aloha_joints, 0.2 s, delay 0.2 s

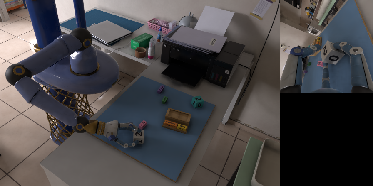R joints 105 91 55 112 35 23 33, 491 -192 52, 86 45 -22, -19 -11 -97, 44, tips 0 -27 145, 29 14 146, -29 13 146. Torso joints 506. Base. Camera 777 -775 872, -33 68 -66, 88 47 4
[1.824, 1.594, 0.951, 1.960, 0.603, 0.408, 0.574, 0.31, 0.000, -0.027, 0.145, 0.029, 0.014, 0.146, -0.029, 0.013, 0.146, 0.506, 0.000, 0.000, 0.000]

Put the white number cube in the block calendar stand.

[1.830, 1.579, 0.964, 1.979, 0.607, 0.396, 0.574, 0.21, 0.000, -0.026, 0.145, 0.023, 0.013, 0.145, -0.021, 0.012, 0.145, 0.506, 0.000, 0.000, 0.000]
